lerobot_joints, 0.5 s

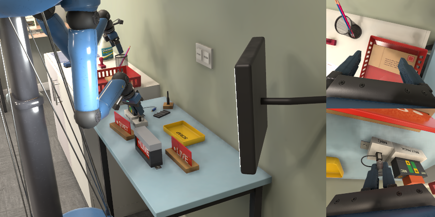R joints -37 -15 119 -9 -75 18, 393 -25 74, 47 16 -87, -32 95 0, 15. L joints 31 31 97 3 -103 142, 586 509 260, 39 17 -90, -9 -97 -22, 94. Torso joints 725. Base. Camera -508 -1575 824, 51 77 -38, 82 -57 -5
{"right_j1.pos": -37.0, "right_j2.pos": -15.1, "right_j3.pos": 118.6, "right_j4.pos": -9.5, "right_j5.pos": -74.9, "right_j6.pos": 18.4, "right_grip.pos": 16, "left_j1.pos": 31.4, "left_j2.pos": 30.6, "left_j3.pos": 97.3, "left_j4.pos": 3.4, "left_j5.pos": -102.7, "left_j6.pos": 142.5, "left_grip.pos": 100, "t1.pos": 725.5, "forward.pos": 0.0, "left.pos": 0.0, "turn_left.pos": 0.0}

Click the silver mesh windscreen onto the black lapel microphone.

{"right_j1.pos": -36.8, "right_j2.pos": -15.1, "right_j3.pos": 115.4, "right_j4.pos": -9.5, "right_j5.pos": -71.9, "right_j6.pos": 18.8, "right_grip.pos": 0, "left_j1.pos": 31.3, "left_j2.pos": 30.8, "left_j3.pos": 96.7, "left_j4.pos": 3.3, "left_j5.pos": -102.4, "left_j6.pos": 142.5, "left_grip.pos": 100, "t1.pos": 725.2, "forward.pos": 0.0, "left.pos": 0.0, "turn_left.pos": 0.0}
